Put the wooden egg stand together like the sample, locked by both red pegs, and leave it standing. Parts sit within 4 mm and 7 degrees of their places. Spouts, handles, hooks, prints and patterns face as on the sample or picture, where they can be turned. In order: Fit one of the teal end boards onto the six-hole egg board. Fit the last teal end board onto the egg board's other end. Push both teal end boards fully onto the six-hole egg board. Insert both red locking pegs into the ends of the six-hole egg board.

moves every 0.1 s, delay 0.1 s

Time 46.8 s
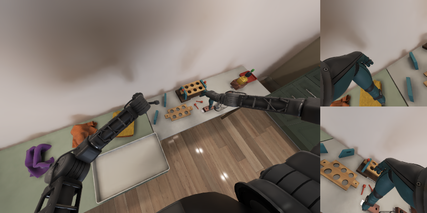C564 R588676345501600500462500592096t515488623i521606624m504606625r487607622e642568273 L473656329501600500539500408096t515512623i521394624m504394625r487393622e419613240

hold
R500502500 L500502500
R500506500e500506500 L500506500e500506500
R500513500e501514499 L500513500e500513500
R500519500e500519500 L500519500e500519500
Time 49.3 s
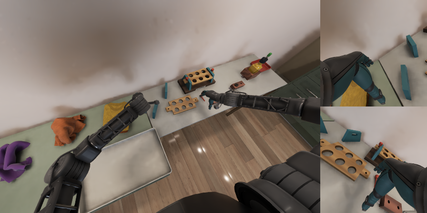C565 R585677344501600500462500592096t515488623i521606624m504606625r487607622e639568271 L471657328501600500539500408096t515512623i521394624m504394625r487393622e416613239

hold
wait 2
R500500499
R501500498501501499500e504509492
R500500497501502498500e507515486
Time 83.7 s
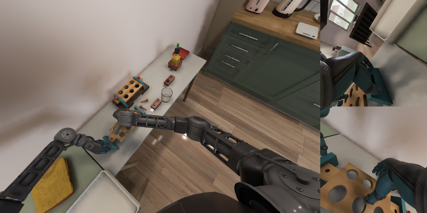C565 R432675305500600499422501562081t515499625i524594626m507594625r490542558e541626278 L409681263521594527421500561039t515490624i515416625m507456574r490460566e376599188

R522472540496500503500r500499505
R528472542495500504500r500499505
R534475542495500504500m499500500
R538480539494500505500
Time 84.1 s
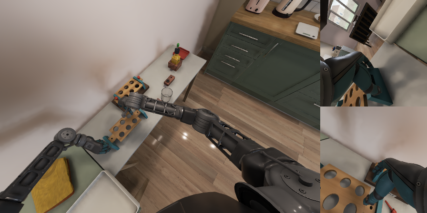C565 R442663322495600493422501562083t515498625i524596626m507596625r490541565e549622285 L409681263521594527421500561040t515491624i515416625m507456574r490460566e376599188

R539492535493500505500e533493510 L500500500
R537505529493500505500e531497505
R531522519493500506500
R523535508492500506500
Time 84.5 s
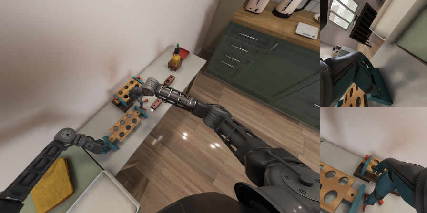C565 R457661335488598483422501562083t515498625i524596626m506596625r490541566e563620290 L409681263521594527421500561040t515491625i515416625m507456574r490460566e376599188

R515541497493500505500
R509538491495500504500
R506530490497500503500
R504519492
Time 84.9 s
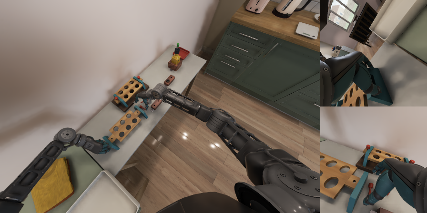C564 R468681335481595474421501562083t515498625i524596626m506596625r490541566e573628287 L414684265521594527421500561040t515491625i515416625m507456574r490460566e381603190

R501508496499501500500
R500503498
R500500500500500500500
R500500500 L500500500
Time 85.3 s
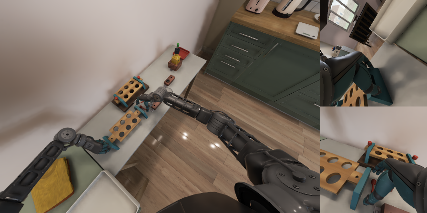C564 R468684334480594473422501562083t515498625i524596626m506596625r490541566e574630285 L414684265521594527421500561040t515491624i515416625m507456574r490460566e381603190

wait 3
Ri499501500m500499500
Rt499498500i497503500m499486498
Rt500494499i495506499m499461482
Rt500492499i493508499m500455464
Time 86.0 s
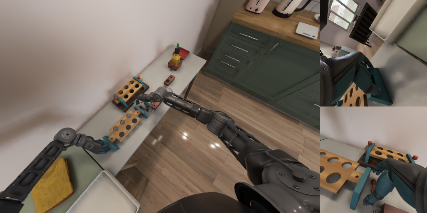C564 R468684334480594474422501562083t515497625i523597626m506592625r490541566e574630285 L414684265521594527421500561040t515491625i515416625m507456574r490460566e381603190

Rt500493499m501467459
Rt500496499i497503499m501487472
hold
Rm500499494
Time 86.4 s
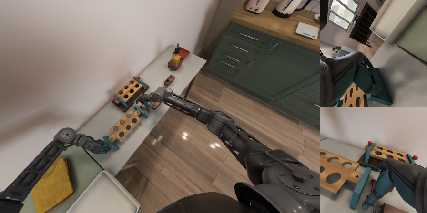C564 R468684334480594474422501562071t515488623i516605624m506544581r490541566e574630285 L414684265521594527421500561040t515491625i515416625m507456574r490460566e381603190

Rm500500496
hold
hold
R500500499t500512502i499488502 L500500500500501500500
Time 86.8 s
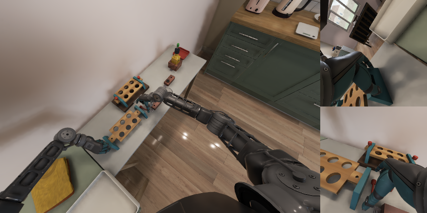C564 R468684334480594474422501562072t515488623i516605624m506544575r490541566e574630285 L414684265521594527421500561040t515491625i515416625m507456574r490460566e381603190

R499500498t500517502i500482502
R499500497t500514501i500485501 L501500501
R498500497500500501500t500510500i500491500 L502500502
R497500497t500502500 L502500502500500501500
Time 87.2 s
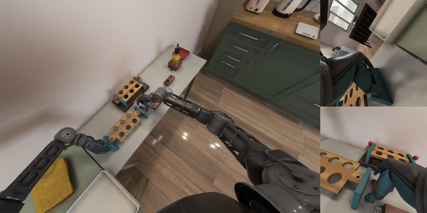C564 R468684333480594473422501562046t515504625i515587626m506544575r490541566e574630285 L414684265521594527422500562040t515491625i515416625m507456574r490460566e381603190

R497500496i499500500 L501500502
R496500495t500504500i500496500m500500499 L502500503
R496501495t500502500i500499500 L503500504500501500500
R495500494 L505500506
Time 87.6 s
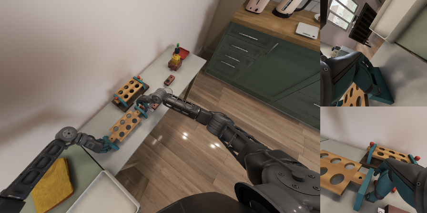C564 R466684331479594474422500562041t515508625i515584626m506544574r490541566e574631284 L415684266521594527422500562040t515491625i515416625m507456574r490460566e381603191

R494500492t500500499i500497500 L506500507
R493500490t501508499i501490499m500500498r500500498 L507500509
R493501490t501516499i502483498m500500497r500500497 L507500509
R493501491i502487499m500500497 L506500508t498500500e501500508
